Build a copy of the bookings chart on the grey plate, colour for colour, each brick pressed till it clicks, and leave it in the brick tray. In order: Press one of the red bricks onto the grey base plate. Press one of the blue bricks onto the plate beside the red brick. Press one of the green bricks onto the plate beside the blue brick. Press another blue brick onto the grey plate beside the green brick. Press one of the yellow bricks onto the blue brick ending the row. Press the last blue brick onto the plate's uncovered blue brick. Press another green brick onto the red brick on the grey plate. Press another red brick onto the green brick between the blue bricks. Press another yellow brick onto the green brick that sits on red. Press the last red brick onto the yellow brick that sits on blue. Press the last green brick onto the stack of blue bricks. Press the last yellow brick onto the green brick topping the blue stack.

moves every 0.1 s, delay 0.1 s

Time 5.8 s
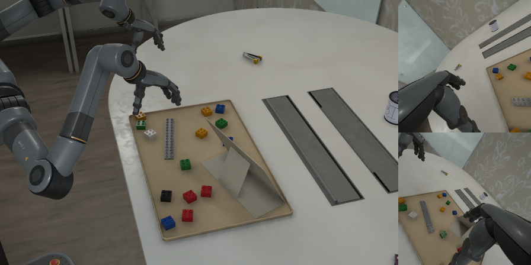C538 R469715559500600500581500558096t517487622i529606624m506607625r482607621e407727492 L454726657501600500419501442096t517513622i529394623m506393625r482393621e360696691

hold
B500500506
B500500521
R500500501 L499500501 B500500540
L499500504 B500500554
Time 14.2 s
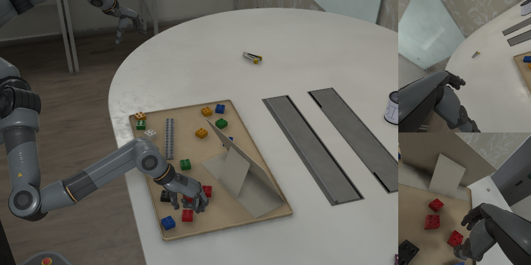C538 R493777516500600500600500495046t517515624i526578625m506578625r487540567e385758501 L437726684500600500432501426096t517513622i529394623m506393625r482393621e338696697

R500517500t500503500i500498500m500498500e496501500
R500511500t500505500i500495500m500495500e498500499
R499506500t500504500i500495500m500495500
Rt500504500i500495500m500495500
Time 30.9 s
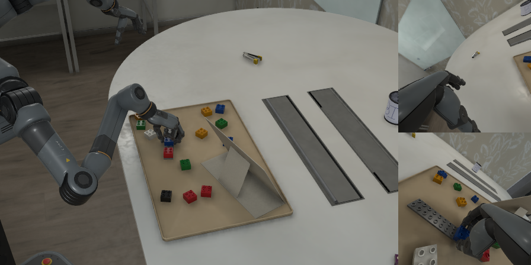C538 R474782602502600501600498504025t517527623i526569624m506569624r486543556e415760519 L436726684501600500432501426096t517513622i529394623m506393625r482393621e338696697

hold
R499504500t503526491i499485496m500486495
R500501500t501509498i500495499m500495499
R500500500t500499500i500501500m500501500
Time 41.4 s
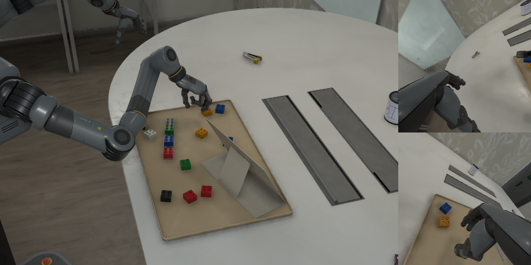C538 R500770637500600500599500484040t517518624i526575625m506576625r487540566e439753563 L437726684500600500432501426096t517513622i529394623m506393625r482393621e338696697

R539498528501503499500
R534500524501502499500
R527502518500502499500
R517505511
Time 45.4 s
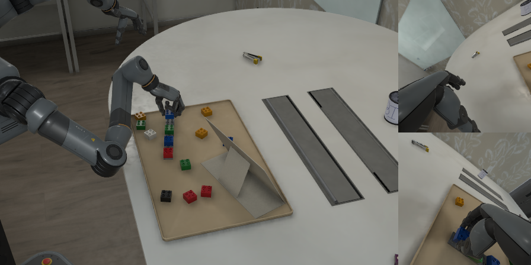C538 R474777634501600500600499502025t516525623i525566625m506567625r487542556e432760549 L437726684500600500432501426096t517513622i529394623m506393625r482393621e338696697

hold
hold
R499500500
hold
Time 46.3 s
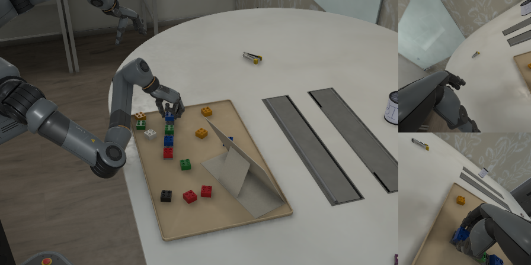C538 R474779634500600501600500501025t516525623i525566625m506567625r487542556e431761549 L437726684500600500432501426096t517513622i529394623m506393625r482393621e338696697

R499505500t507537485r500501500
R499504500
hold
hold
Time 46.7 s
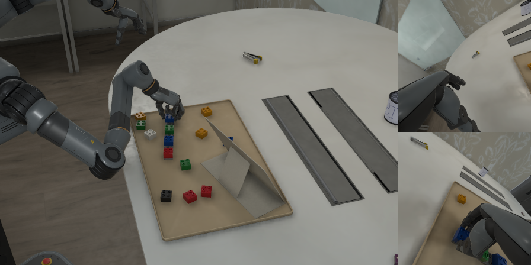C538 R474781634500600501600500501025t517525623i525566625m506566624r486543556e431762548 L437726684500600500432501426096t517513622i529394623m506393625r482393621e338696697

R500503500
R500505500
R500507500
R500509500
R500511500
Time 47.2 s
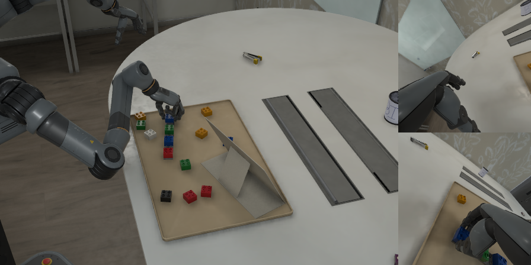C538 R474781634500600502600500501025t517525623i525566625m506566624r486543556e431762548 L437726684501600500432501426096t517513622i529394623m506393625r482393621e338696697

R500513500
hold
Rt504537484
hold
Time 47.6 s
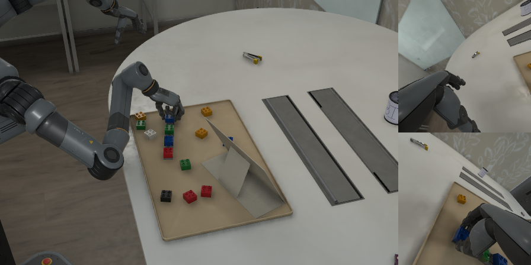C538 R474782634501600502600499501025t517525623i525566625m506566624r486543556e430762548 L436726684501600500432501426096t517513622i529394623m506393625r482393621e338696697

hold
R500507500
R500502500
R500500500499498501500
R500500499500497500500
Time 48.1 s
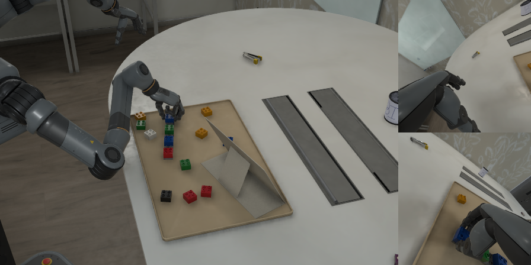C538 R474781634500600501600500501025t516525623i525566625m506566624r486543556e430762548 L437726684500600500432501426096t517513622i529394623m506393625r482393621e338696697

R500500499500498500500
R500500499
hold
R500501500
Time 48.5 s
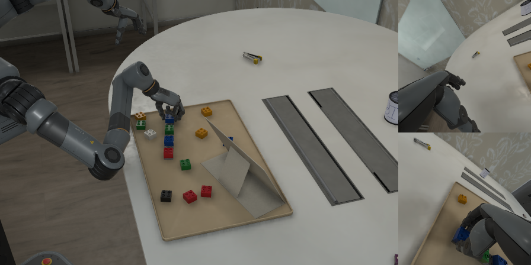C538 R474782634500600501600500503025t516525623i525566625m506566624r486543556e430762548 L437726684501600500432501426096t517513622i529394623m506393625r482393621e338696697

R500503500
R500505500
R500506500
R500508500
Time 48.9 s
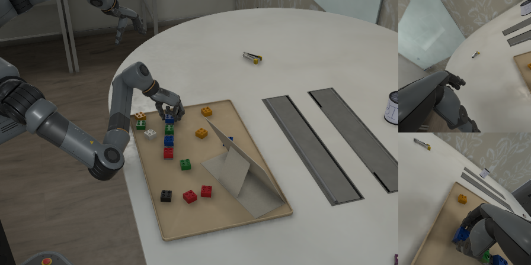C538 R474782634501600501600499503025t516525623i525566625m506566624r486543556e430762547 L437726684501600500432501426096t517513622i529394623m506393625r482393621e338696697

R500510500
R500510500
hold
hold
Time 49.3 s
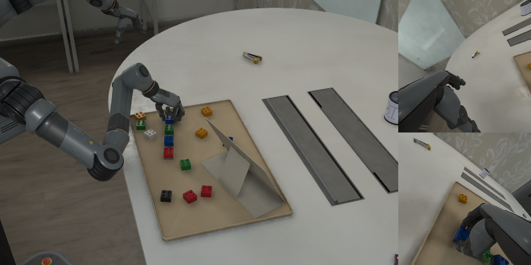C538 R474783634501600502600499503025t516525623i525566625m506566624r486543556e430762547 L436726684501600500432501426096t517513622i529394623m506393625r482393621e338696697

hold
R500504500t502520495i499489497m500491497
R500501500t500501500i500499500m500499500
R500500500t500499500i500501500m500501500
R500500500t500499500i500502500m500502500
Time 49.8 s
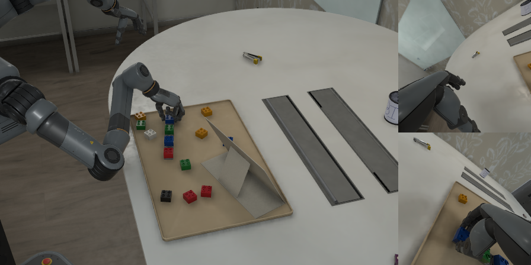C538 R474782634500600501600500503027t516523624i525567625m506567624r486543556e430762547 L437726684500600500432501426096t517513622i529394623m506393625r482393621e338696697

R500499500t500499500i500502500m500502500
R500497500t500499500i500503500m500503500
R500490500t500494500i501508500m500508500r500499504e504495500
R502481501500499500500t501493500i501509500m500509500r500499505
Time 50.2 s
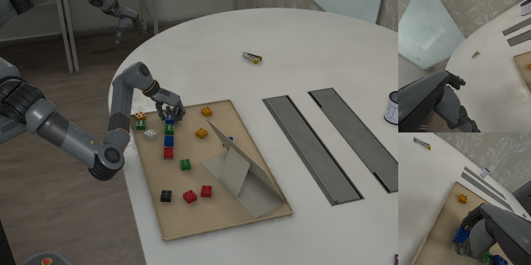C538 R474782634500600501600500503032t516521624i526570625m506570625r486543556e430762548 L437726684501600500432501426096t517513622i529394623m506393625r482393621e338696697

R512475505500495500500t501495500r500499505
R524474509500490500500r500499505
R534477515500486500500r500499505
R542482519500484500500r500499504
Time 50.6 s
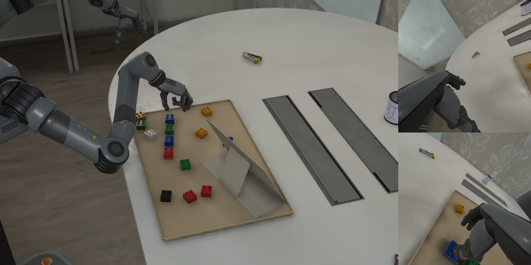C538 R482771637500600501599500514046t517515623i526578625m506578625r487541563e434757550 L437726684501600500432501426096t517513622i529394623m506393625r482393621e338696697

R546489520500483500500r500499503
R546496519500483500500
R540502515500486499500
R531507510500490499500
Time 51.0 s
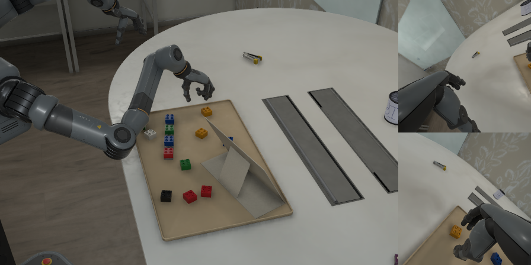C538 R501767645499600500593501538046t517515623i526578625m506578625r487540567e440750558 L437726684500600500432501426096t517513622i529394623m506393625r482393621e338696697

R519510505501494499500
R508511502
R502510500500499499500
R500506500
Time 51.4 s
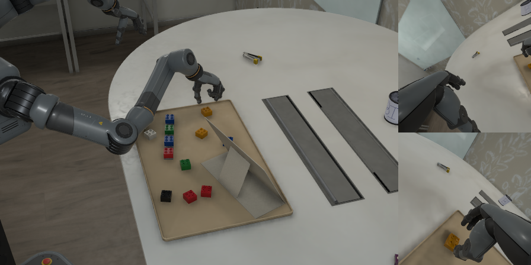C538 R508771647500600500589500545046t517515623i526578625m506578625r487540567e441748562 L437726684500600500432501426096t517513622i529394623m506393625r482393621e338696697

hold
hold
hold
R499505499
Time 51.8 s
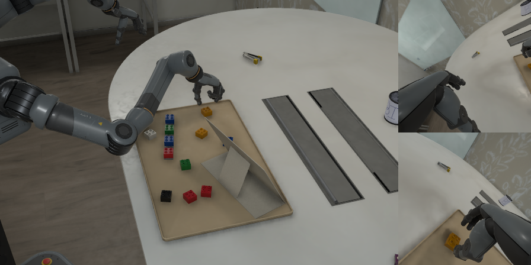C538 R508772647500600500589500545046t517515623i526578625m506578625r487540567e440749562 L437726684500600500432501426096t517513622i529394623m506393625r482393621e338696697

R499510499
R499515499
R500519499t500503500i500497500m500497500
R500520499t500504500m500498500
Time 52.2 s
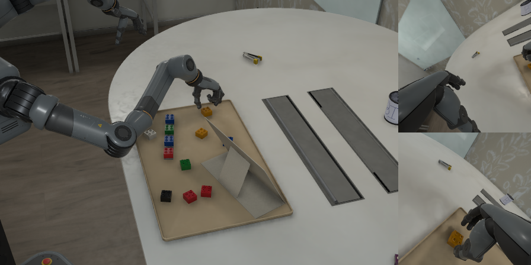C538 R508777647500600500589500545046t517515623i526578625m506578625r487540567e440751561 L437726684500600500432501426096t517513622i529394623m506393625r482393621e338696697

R500517500t501512499i499493499m500494499r500500498e499503498
R499512500t500504500i500495500m500496500r500501500
R500506500t500504500i499494500m500495500r500500501
R500502500t499502500i500496500m500496500r500500501
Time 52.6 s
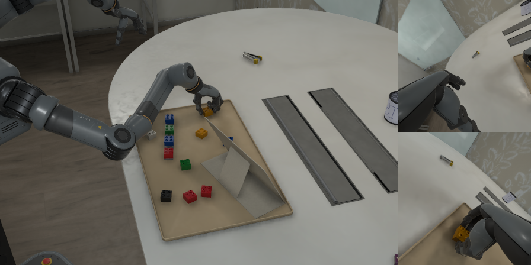C538 R508784647500600500589500545032t517523623i526572625m506573624r487540566e439753560 L437726684500600500432501426096t517513622i529394623m506393625r482393621e338696697

Ri499494500m500495500
Rt499500500i500497500m500495500
Rt500501500m500499500
R499498500t502517496i499492498m500494498r500500498
R499491499t503531490i499486495m500488495r500500497
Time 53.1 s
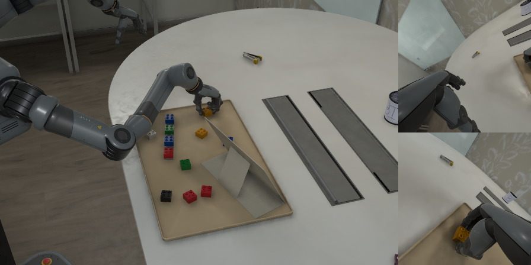C538 R508784647500600500589500545029t516522624i525568625m506568625r487540567e439753560 L437726684500600500432501426096t517513622i529394623m506393625r482393621e338696697

R496482498500502500500t505538485i499482493m500484493
R484476495500506500500t504535486i498481494r500500497
R471474491500511500500t505536485i498480493m500482492r500500497
R462477487500515500500
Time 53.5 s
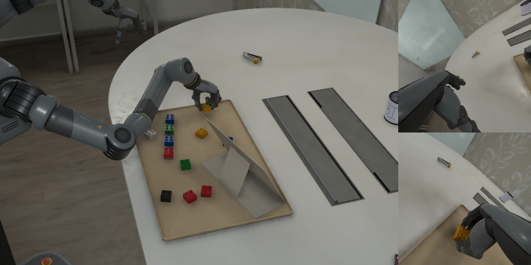C538 R505777646500600500591500541025t516526623i525567624m506568624r487540564e439752559 L437726684500600500432501426096t517513622i529394623m506393625r482393621e338696697

R456480485500517500500r500500497
R454487483499518501500
R455493482499517501500e494508492
R462502483499514501500r500501497
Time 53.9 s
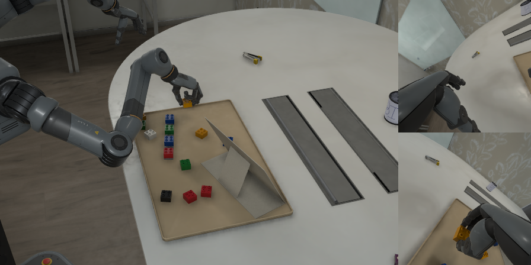C538 R487769640501600501598499518025t516526623i525568625m506568624r487540560e437755554 L437726684500600500432501426096t517513622i529394623m506393625r482393621e338696697

R471509486499511501500
R483512492499506501500
R493512497499503500500
R498509499r500501499
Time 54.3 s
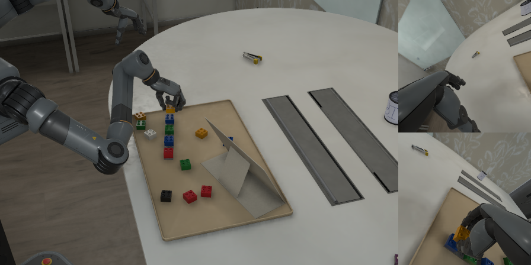C538 R474771634500600500600500502025t516526623i525568625m506568624r487541557e433759550 L437726684500600500432501426096t517513622i529394623m506393625r482393621e338696697

R500505500
R500503500
hold
hold
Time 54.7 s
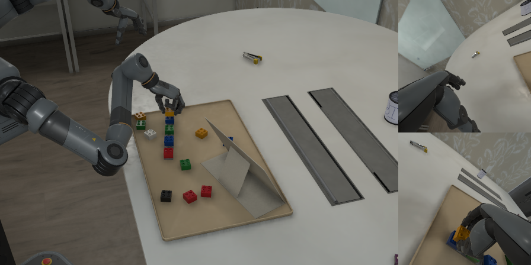C538 R474774634500600500600500501025t516526623i525568625m506568624r486542557e433760550 L437726684500600500432501426096t517513622i529394623m506393625r482393621e338696697

hold
R499503500501500500500
R499507500501501500500
R499507500
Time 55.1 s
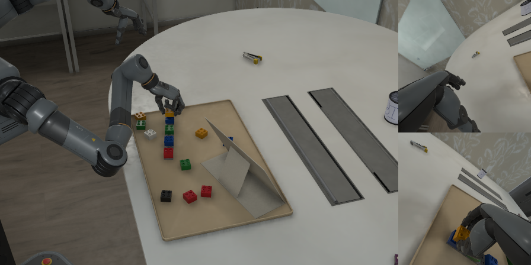C538 R474775634500600500600500501025t516526623i525568625m506568624r486542557e432760550 L437726684500600500432501426096t517513622i529394623m506393625r482393621e338696697

R500505500
R500503500
R500502500
hold
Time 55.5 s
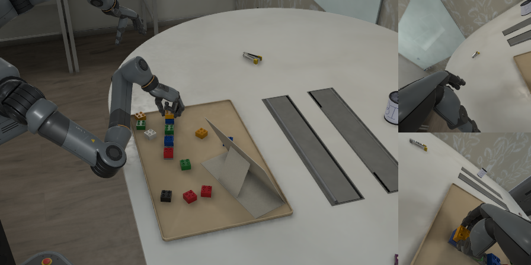C538 R474777634500600501600500500025t516526623i525568625m506568624r486542557e432761549 L437726684501600500432501426096t517513622i529394623m506393625r482393621e338696697

hold
R500504500500500499500
R500507500
R500509500
R500510500
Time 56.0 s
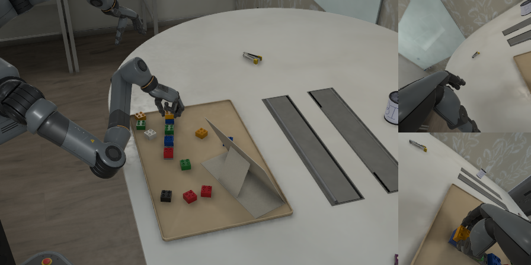C538 R474778634502600501600498500025t516526623i525567624m506568624r486542557e431761549 L437726684501600500432501426096t517513622i529394623m506393625r482393621e338696697

R500508500t506536485r500501500
R500508500499500501500
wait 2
R500504500t503519495i499489497m500490497
R500501500t501500500i500499500m500499500
R500500500t500499500i500501500m500501500
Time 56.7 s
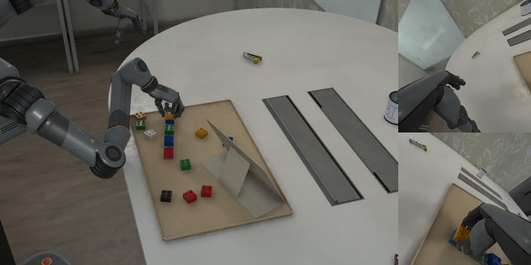C538 R474778634502600500600498500026t516526623i525568625m506569624r486543556e431761549 L437726684501600500432501426096t517513622i529394623m506393625r482393621e338696697

R500500500t500499500i500502500m500502500
R499499500t500499500i500502500m500502500
R499497500t500498500i500503500m500503500
R500489500t500491500i501508500m500508500r500498504
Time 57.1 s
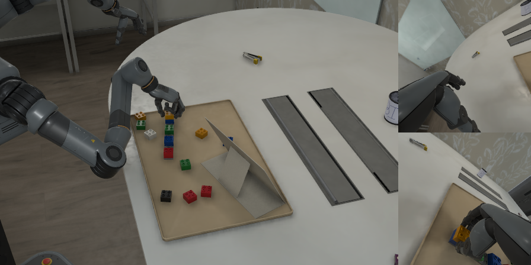C538 R474778634501600500600499500031t516523623i526570625m506571624r486543557e431761549 L437726684500600500432501426096t517513622i529394623m506393625r482393621e338696697

R502482498m500508500r500497506
R511479492t500494500m500505500r500497507e507489497
R522479485r500499506
R533482478r500500504
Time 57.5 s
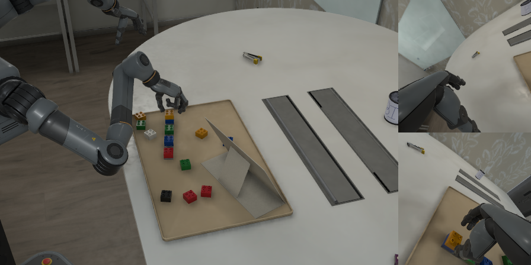C538 R477770631501600500600499500046t516515623i526578625m506578624r487540563e433759549 L437726684500600500432501426096t517513622i529394623m506393625r482393621e338696697

R540488474500501500500t501500500
R544495473500502500500
R546500474500503500500r500500501
R546503475500505500500
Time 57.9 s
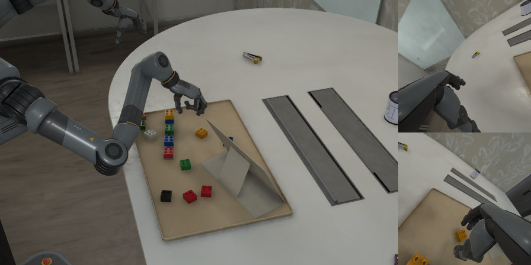C538 R495766620501600500600499498046t517515623i526578625m506578624r487540566e435754544 L437726684501600500432501426096t517513622i529394623m506393625r482393621e338696697

R545504476500506500500e504490498
R544504475500507500500e505489500
R542505475500507499500e505490501
R537506478500505499500e505493504
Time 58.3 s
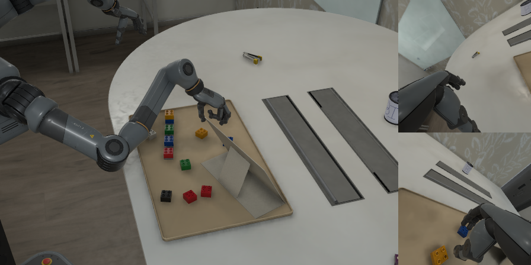C538 R515767609499600500599501489046t517515623i526578625m506578624r487540567e437750544 L437726684501600500432501426096t517513622i529394623m506393625r482393621e338696697

R530507482500504500500
R518508489500503500500
R508509495
R503507499
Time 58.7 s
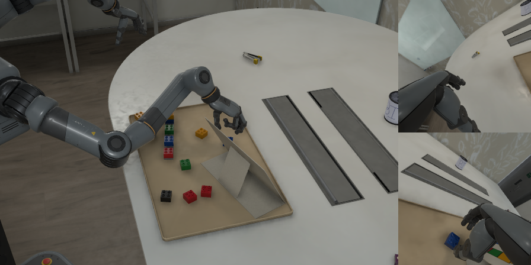C538 R526771603499600500599501484046t517515623i526578625m506578624r487540567e438747546 L437726684500600500432501426096t517513622i529394623m506393625r482393621e338696697

R500504500
hold
R500501500
hold
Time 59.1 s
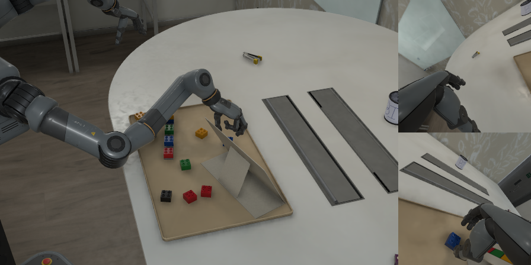C538 R527772603500600500599500484046t517515623i526578625m506578624r487540567e438748546 L437726684500600500432501426096t517513622i529394623m506393625r482393621e338696697

R500500500
R499500500
R499503500
R499508500
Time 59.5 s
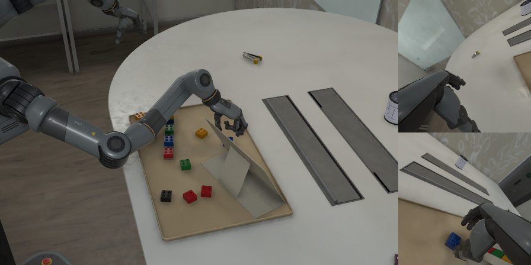C538 R527773603500600500599500484046t517515623i526578625m506578624r487540567e438748546 L437726684500600500432501426096t517513622i529394623m506393625r482393621e338696697

R499515500
R499519500t500503500i500497500m500498500
R499518501t500504500i500498500
R499516500t501513499i500494499m500494499r500500498
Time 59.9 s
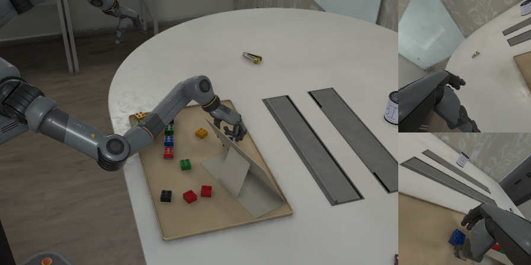C538 R526779603500600500599500484044t517516623i526577625m506578624r487540567e437750545 L437726684500600500432501426096t517513622i529394623m506393625r482393621e338696697

R500511500t500503500i500496500m500496500r500500501
R500506500t500503500i500495500m500496500r500500501
Rt499501501i500497501m500496501r500500501
Ri500496500m500496500
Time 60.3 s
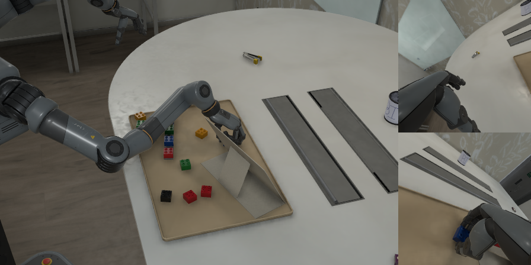C538 R526784603500600500599500484033t517522623i526572625m506573624r487540567e436752545 L437726684500600500432501426096t517513622i529394623m506393625r482393621e338696697

Rt500503500i500495500m500495500
Ri499494500m500495500
R500498500t501508498i500496499m500497499
R499491500t502524493i499490497m500492496r500500497
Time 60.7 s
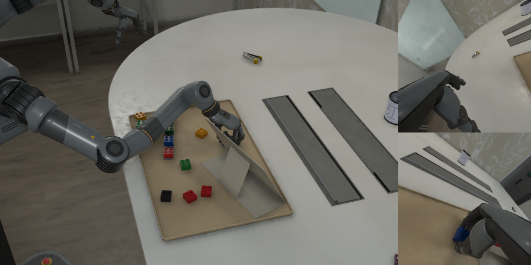C538 R526784603500600500599500484029t517523624i525568625m506568625r487540567e436752545 L437726684500600500432501426096t517513622i529394623m506393625r482393621e338696697

R495483500t504537486i499484494m500486493
R481480501500498499500t504538485i499482494m500484493r500500497
R467480502500495500500i498481494m500483493r500500497e493498478
R456482502500492500500r500500497
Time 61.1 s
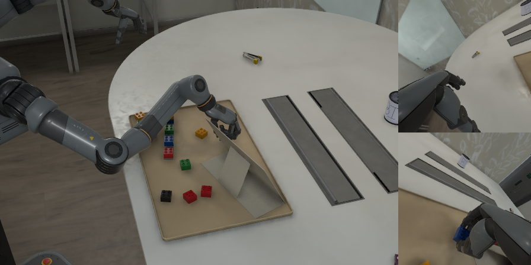C538 R521777603500600500599500486025t516526623i525568625m506568624r487540564e436751543 L437726684500600500432500426096t517513622i529394623m506393625r482393621e338696697

R450485503500491500500m500482493r500500497
R448490502500491501500r500500497
R448493500499491501500
R448495498499494501500t506536485r500501497
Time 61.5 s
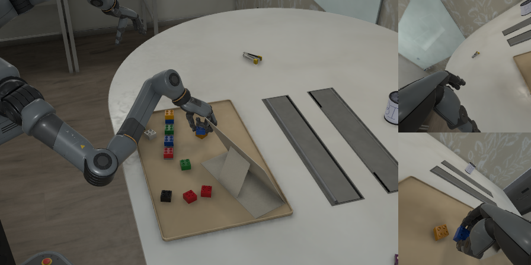C538 R499771604501600500600499499025t516526623i525568625m506568624r487540560e430753531 L437726684500600500432501426096t517513622i529394623m506393625r482393621e338696697

R449497496500497501500
R455500495
R463503496r500501499
R478507498
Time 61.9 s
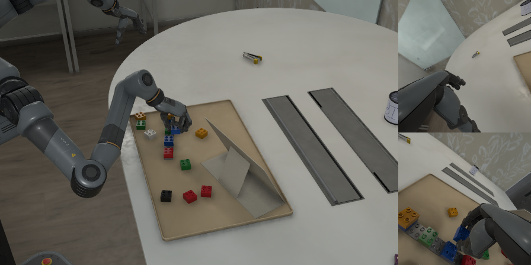C538 R479770602501600500600499503025t516527623i525568625m506568624r487541557e422756523 L437726684500600500432501426096t517513622i529394623m506393625r482393621e338696697

R490509499e495500494
R497508500
R500506500
hold
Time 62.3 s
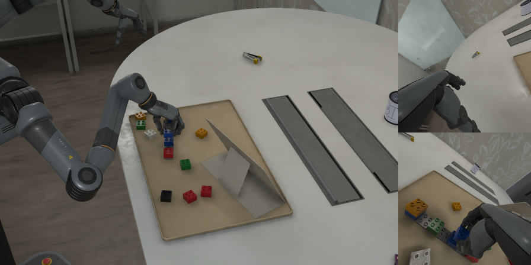C538 R475773602500600500600500503025t516527623i525568625m506568624r487542557e419757520 L437726684500600500432501426096t517513622i529394623m506393625r482393621e338696697

hold
hold
R499504500501501500500
R499508500502501500500
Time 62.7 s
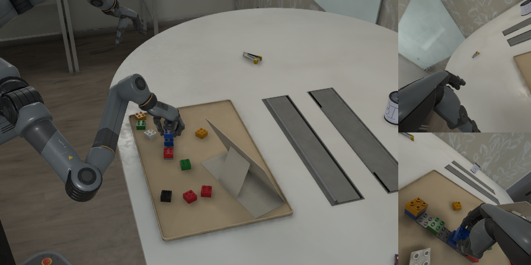C538 R475774602500600500600500503025t516527623i525568625m506568624r487542557e419757520 L437726684500600500432501426096t517513622i529394623m506393625r482393621e338696697

R500508500
R500505500
hold
R500502500
